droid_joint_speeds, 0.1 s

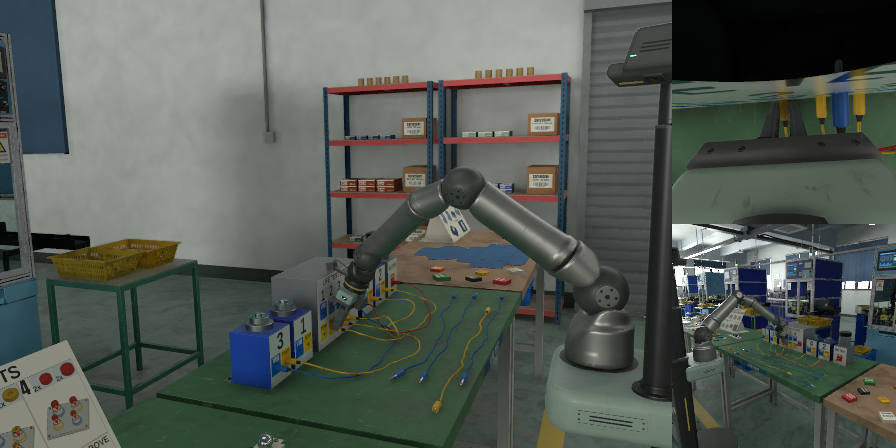R joints -14 47 -30 89 48 30 -41, 712 -55 52, 42 0 -91, -1 -100 0, 12. Torso joints 519. Base. Camera 52 1442 587, 40 -91 -15, -92 -40 -3

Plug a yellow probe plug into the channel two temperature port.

[0.00, 0.01, 0.00, -0.01, 0.00, 0.01, 0.01, 0.75, 0.000, 0.000, 0.000, 0.00]
